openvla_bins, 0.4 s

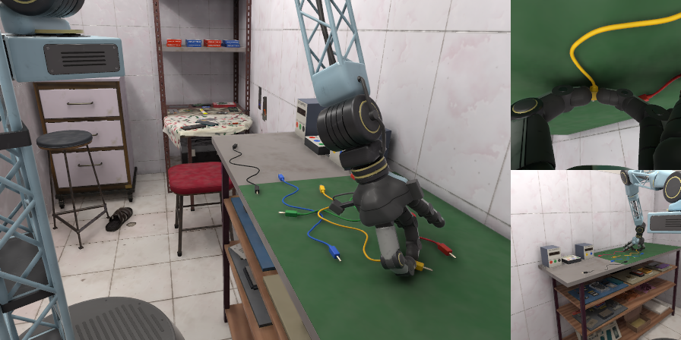R 283 166 634, 45 88 14, 54 -40 74, 5, tips 0 -18 157, 30 122 160, 0 11 159, -30 121 161. Camera 1242, 2 -93 -37

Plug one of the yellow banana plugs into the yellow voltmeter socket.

129 109 120 128 128 128 0 128 125 130 128 121 133 128 133 132 128 120 133
